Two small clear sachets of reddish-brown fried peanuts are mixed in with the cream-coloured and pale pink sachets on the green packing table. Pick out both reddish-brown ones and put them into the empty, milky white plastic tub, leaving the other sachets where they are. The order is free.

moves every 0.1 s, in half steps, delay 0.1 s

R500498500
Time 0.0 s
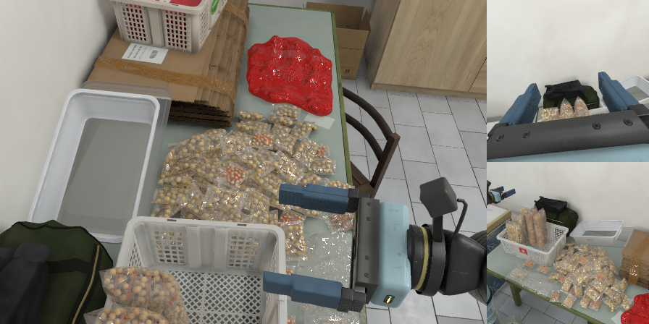C547 R514599316403507521520490597094e670555336

hold
R500500500
R498504504503500497500
R495508507504500495500
R492512510505502493500
R490518513505502493500
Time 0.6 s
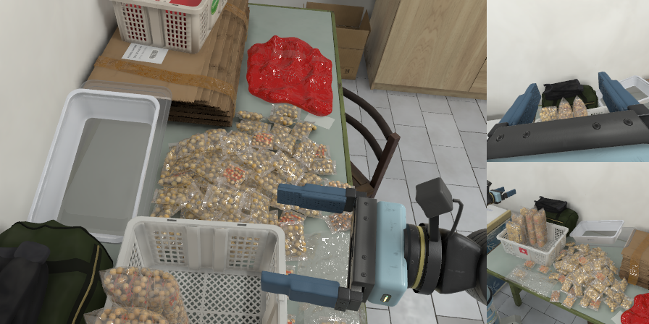C547 R513601317403509522520487597094e669555335

R491524516508502492500e487494479
R489528521509502489500e487494475
R488532523510502487500e482494475
R486536529511502485500e477494477
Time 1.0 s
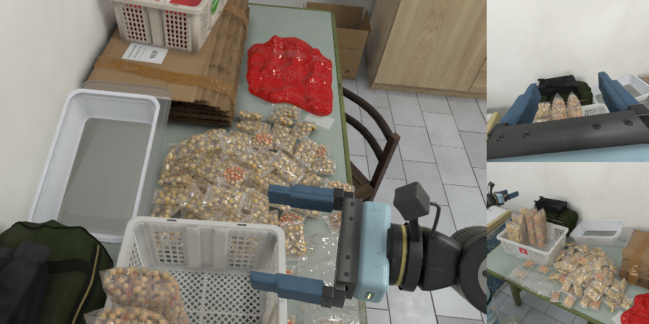C547 R511607321404514524521480596094e666553330

R486540533511504483500e475492477
R486546540509504482500e471492475
R487552542510502480500e468492474
R489554547511502479500e467494476
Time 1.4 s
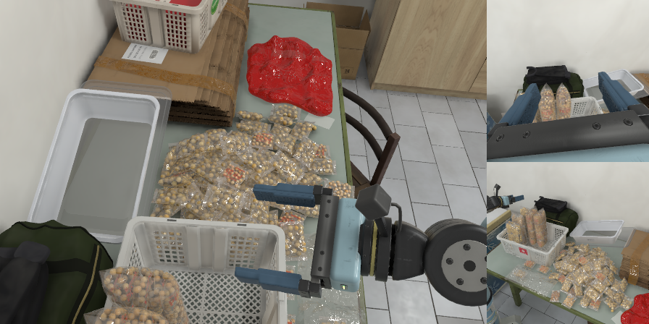C547 R508616328407523527520471594094e660552325

R491558553512504477500e462494478
R493562558510504476500e458494481
R496566561511502474500e456494482
R501568565509502473500e452496485
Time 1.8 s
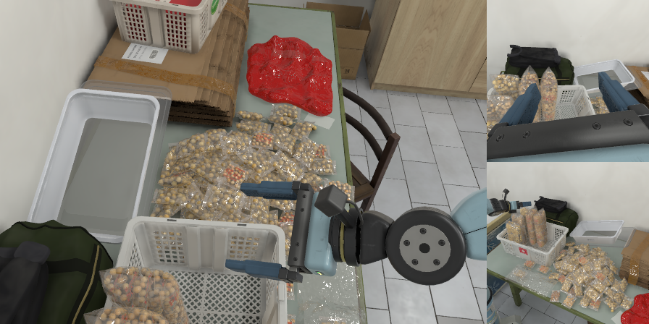C547 R506629339412536531516460590094e652551321

R505572567507502473500e451496488
R510574571507502473500e447498493
R515576573505500472500e447498498
R521578574503500471500
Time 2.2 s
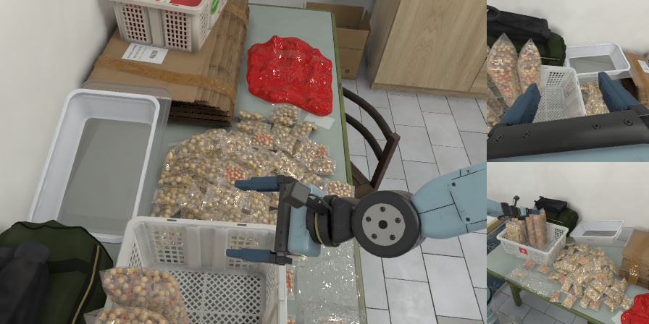C547 R507644354421551534508452588094e641550319

R526580573501500470500
R532580574500500470500
R537578572499498471500
R545578570496498472500
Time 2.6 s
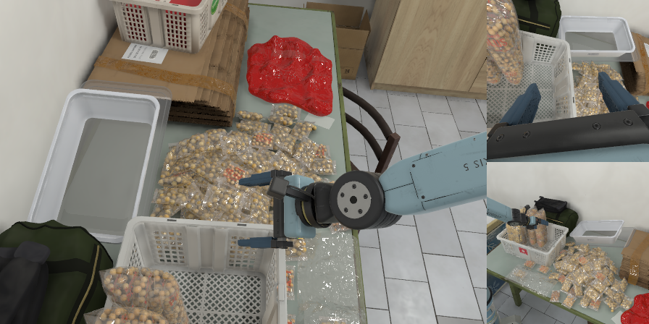C547 R512661369433566535497451587094e630550321

R548578567494498474500
R553578565493498475500
R557574562490498476500
R562572560489498478500
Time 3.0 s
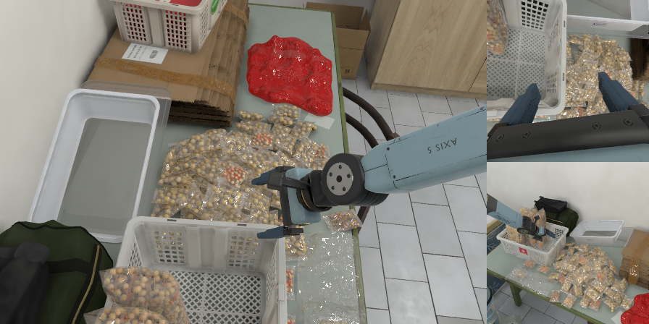C547 R522678383446579530486456589094e620552328

R564568555487498479500
R566562551486498481500
R568556550485498483500
R571552549486498486500
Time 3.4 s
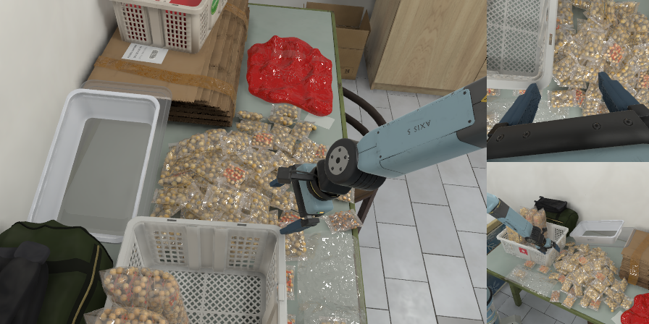C547 R535692395458588522479467592094e613554337

R572546547485500489500
R572540545484502491500
R572534541486502492500
R572530536485500494500
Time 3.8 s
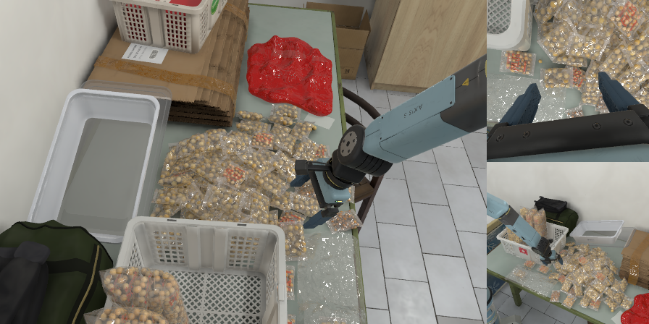C547 R550702405464593512477479595094e611557348

R568524535486502497500
R567520532486502497500e494512534
R562516528488502497500
R557516524489502500500
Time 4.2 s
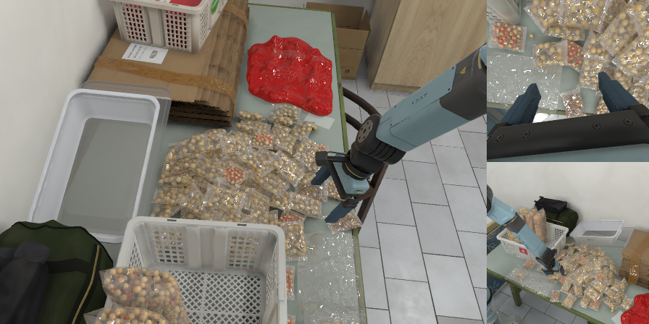C547 R564707412467594503478489597094e610559355

R554514522489502500500
R547510517491502501500
R542508513494502500500
R537506509494502500500
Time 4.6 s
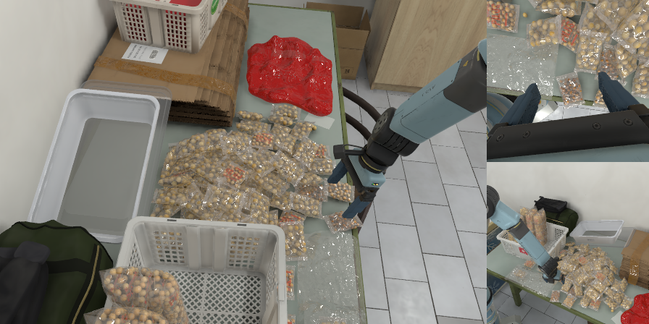C547 R574710417467594497479496598094e612561361

R529504508494502500500
R523502507496502500500
R516500504
R510500502499500502500
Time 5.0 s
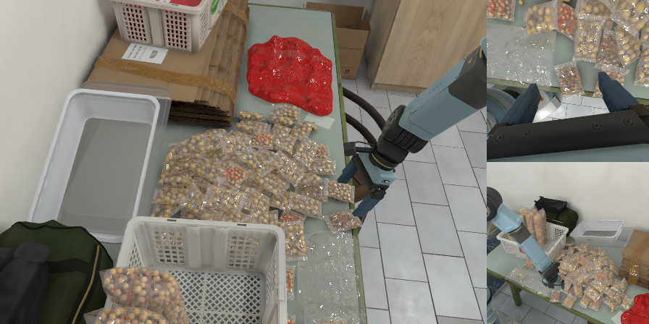C547 R580711419467594494480500598094e613562364

hold
R503498499
hold
hold
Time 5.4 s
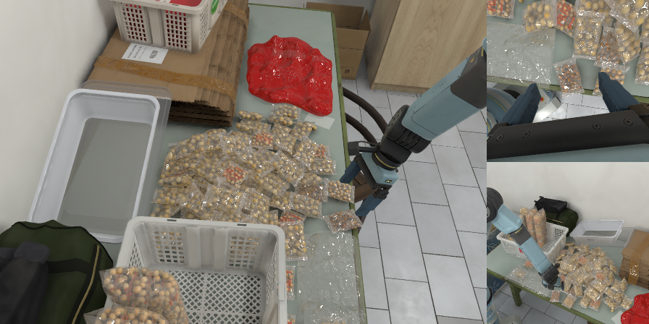C547 R581712419466594494480500598094e613562365

hold
hold
hold
R501494498
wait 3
R503514499500498500472
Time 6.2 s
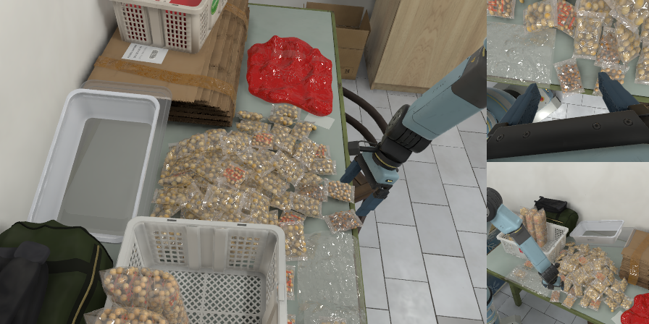C547 R581711419466594494480500598094e613562364

R504534500
R509554499500496500500
R510562498500494500500
R503564497500494500500
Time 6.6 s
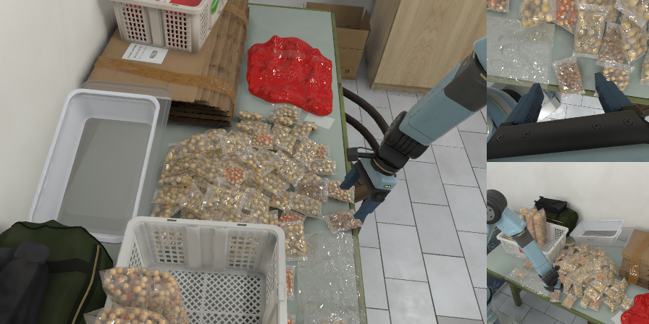C547 R582720419466594493478500598074e611567374

R497560497500496500500
R493550497
R489540495
R489528495
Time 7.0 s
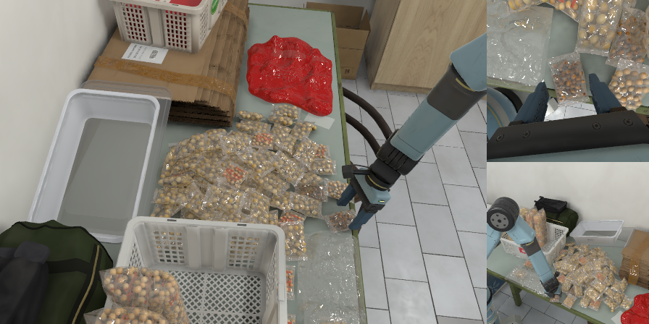C547 R581732418467594492476500597066e609574384

R493518497
R496508498
hold
hold
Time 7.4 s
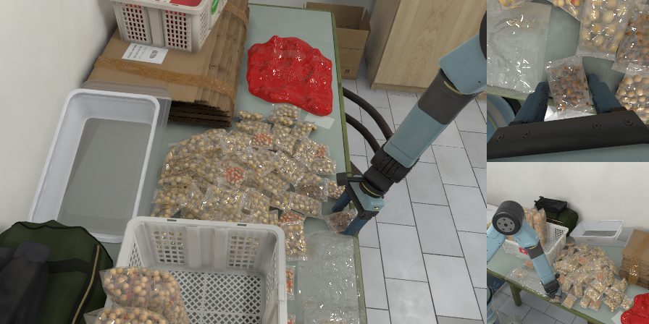C547 R579736418467594492476500597066e609576387

R501496498500500500460
R501498498500500500460
R500498500500500500460
hold
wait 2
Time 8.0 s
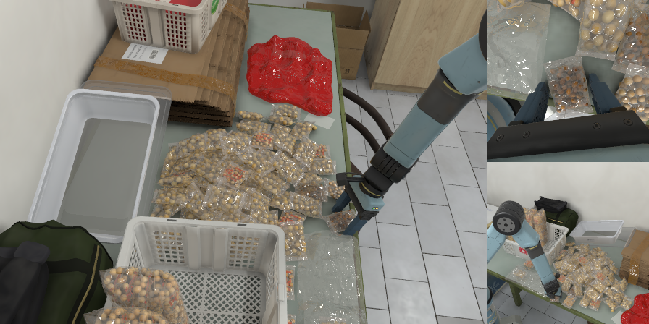C547 R579736418467594492476500597063e609576387

R501496498500500500460
R501496498500500500490
R501498498500500500490
R500498500500500500490
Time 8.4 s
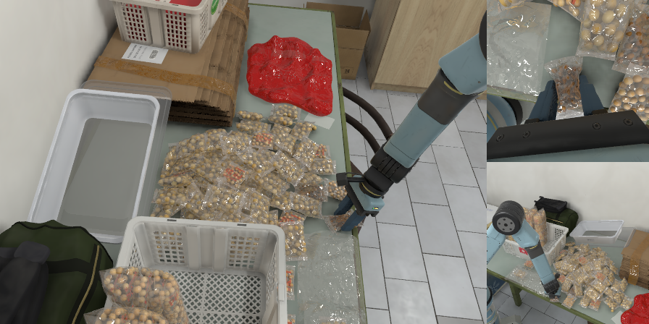C547 R579736417467594492476500597029e609576387

R500498500500500500490
R500496500500500500490
R503498499500500500492
hold
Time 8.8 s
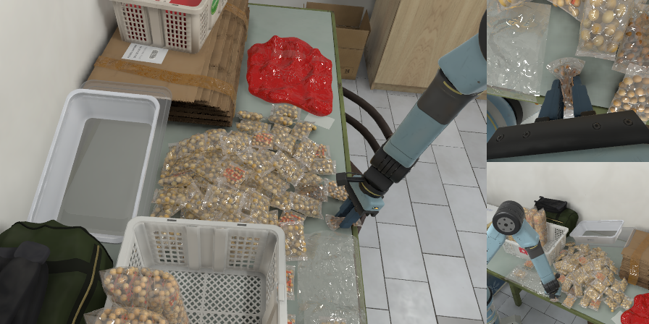C547 R579736418467594492476500597014e609576387

R500494500
R500478500
R500460500
R498438499
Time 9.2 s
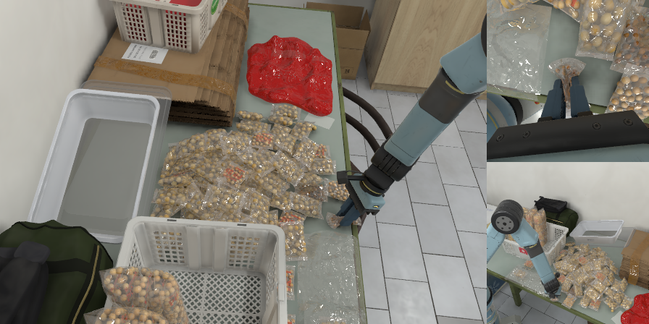C547 R579732418467594492476500597014e609573383

R494424500
R485422500
R475428503
R475440503
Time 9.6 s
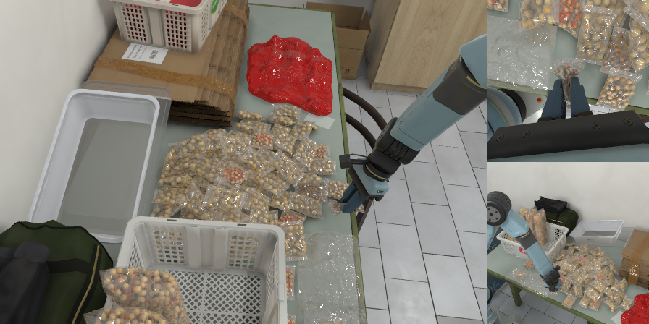C547 R576717418467594492476500597014e610565369

R480452502
R489472500
R496488498
hold
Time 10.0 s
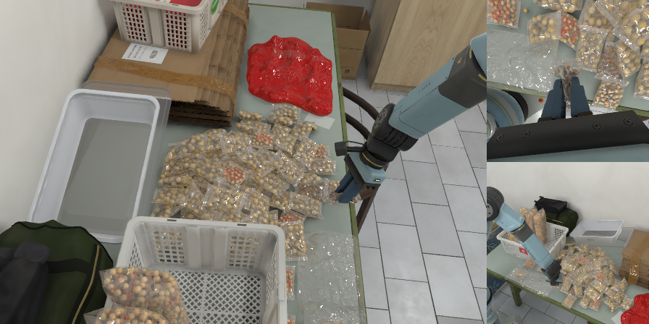C547 R574711418467594492476500597014e610563364

hold
hold
hold
hold
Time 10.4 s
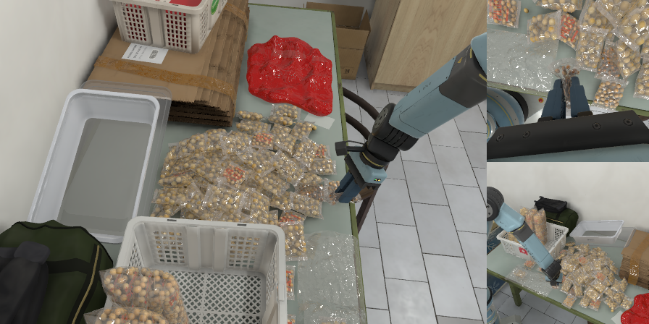C547 R574711418467594491476500597014e610563364

hold
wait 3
R482482501502500501500
R464466503502502501500
R443450502503504499500
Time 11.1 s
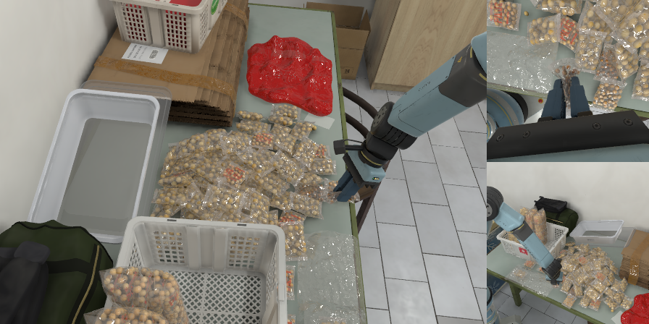C547 R570708418467594492476499597013e610562362

R430440506504504500500
R415432506504504500500
R408434508504506500500
R399444508504506500500
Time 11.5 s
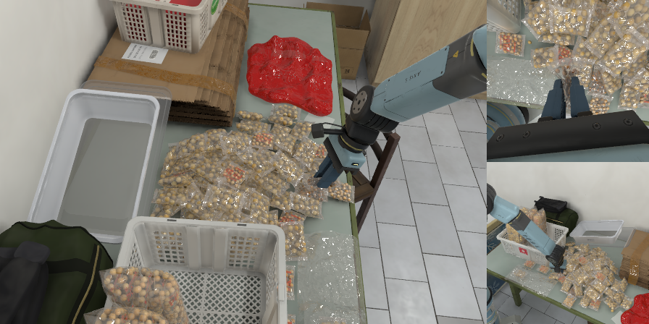C547 R553695420467594496479497598013e607560353

R395454509504506502500
R388470508504506502500
R387482507506506500500
R386492509506506500500
